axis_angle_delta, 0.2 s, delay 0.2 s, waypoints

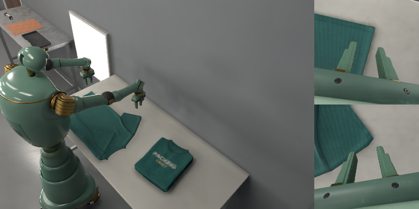R 610 -313 132, 0 0 -100, 100 -6 0, 37. L 575 202 130, 0 1 -100, 98 -19 -1, 37. Base. Camera -526 -1205 1496, 62 39 -68, 57 -82 5

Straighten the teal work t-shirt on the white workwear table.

right position: 0.0 0.0 -3.7; rotation: -0.78 -0.61 -0.11 0.1
left position: 0.0 0.0 -3.6; rotation: -0.19 -0.69 0.70 1.4
base: 0.0 0.0 0.0
